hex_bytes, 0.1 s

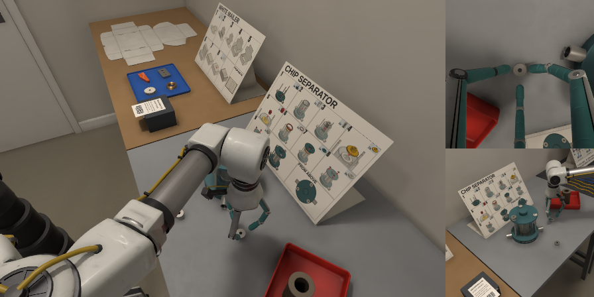R 41 661 347, 0 100 0, 42 0 91, 36, tips 0 -24 199, 21 12 199, -22 13 200. Base. Camera 705, -1 72 70, 100 1 0

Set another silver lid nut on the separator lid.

800800800800800800CAD800800800800800800800800800800800800
